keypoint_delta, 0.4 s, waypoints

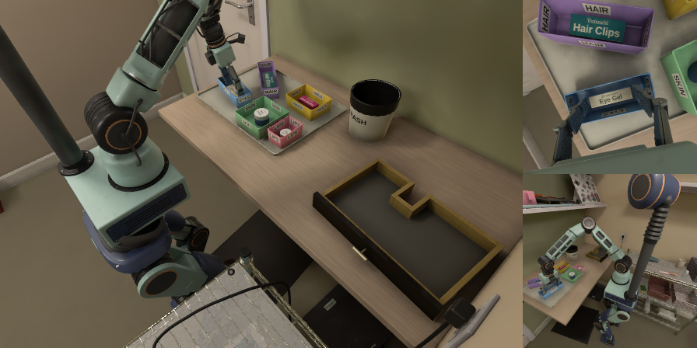R -145 665 1066, 18 98 10, 49 0 -87, 96. Base. Camera 712, -5 73 68, 100 7 0

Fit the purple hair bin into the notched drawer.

R507448501507498485503497533 B500500500
